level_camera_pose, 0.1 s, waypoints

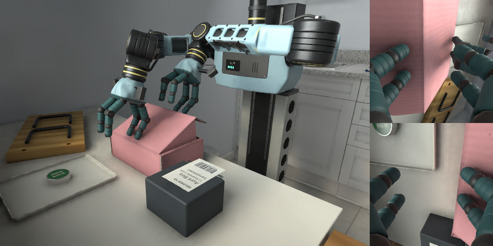R -163 233 599, -26 93 -25, 67 36 65, 68, tips 19 -43 131, 19 41 131, -19 42 131, -19 -43 131. L -30 185 695, -42 79 -44, -54 -61 -58, 50, tips 19 33 131, 19 -33 131, -19 -35 131, -19 33 131. Base. Camera 348, 0 33 94, 100 0 0
R459558400474593475567536565068t500500500i500500500m500500500r500500500 L493546424458579456446439442050t500500500i500500500m500500500r500500500 B500500500

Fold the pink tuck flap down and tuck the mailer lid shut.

R459559400474593475567536565073i500505501m500502501 L492546423458579455446439442050m500504500
